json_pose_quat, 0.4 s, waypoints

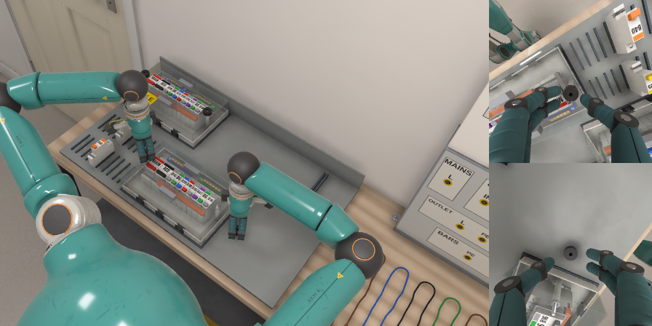R 408 28 65, -1 -1 -100, -83 -55 1, 47, tips 0 -33 145, 12 32 147, -12 32 146. L 379 342 119, -1 0 -100, 47 88 -1, 28, tips 0 23 145, 12 -22 146, -12 -23 147. Base. Camera -75 -328 1126, 48 35 -80, 65 -76 6
{"right": {"position": [0.408, 0.028, 0.065], "rotation": [0.005, 0.881, -0.474, -0.001], "gripper": 0.047, "thumb": [0.000, -0.033, 0.145], "index": [0.012, 0.032, 0.147], "middle": [-0.012, 0.032, 0.146]}, "left": {"position": [0.379, 0.342, 0.119], "rotation": [0.002, -0.243, -0.970, 0.002], "gripper": 0.028, "thumb": [0.000, 0.023, 0.145], "index": [0.012, -0.022, 0.146], "middle": [-0.012, -0.023, 0.147]}, "base": [0.000, 0.000, 0.000]}

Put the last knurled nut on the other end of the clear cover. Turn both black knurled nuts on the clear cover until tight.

{"right": {"position": [0.408, 0.028, 0.053], "rotation": [0.002, 0.879, -0.476, -0.001], "gripper": 0.048}, "left": {"position": [0.379, 0.341, 0.118], "gripper": 0.029}}
